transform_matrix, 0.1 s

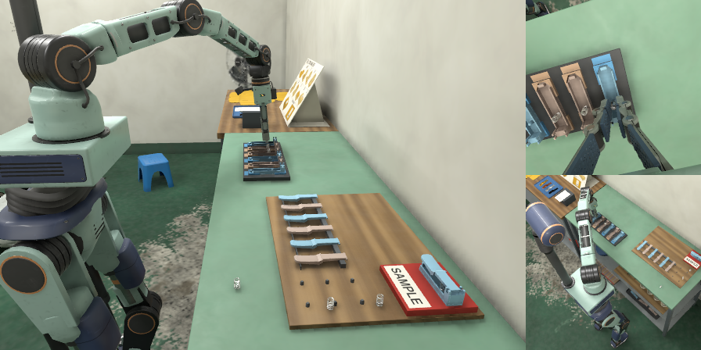R 475 539 57, 9 0 -100, 1 100 0, 11. Base. Camera 394 -793 435, 5 93 -38, 100 -5 0
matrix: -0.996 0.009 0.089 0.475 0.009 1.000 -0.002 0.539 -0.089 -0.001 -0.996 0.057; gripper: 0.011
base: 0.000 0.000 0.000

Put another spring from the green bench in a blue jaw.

matrix: -0.996 0.009 0.089 0.475 0.009 1.000 -0.002 0.539 -0.089 -0.001 -0.996 0.050; gripper: 0.008
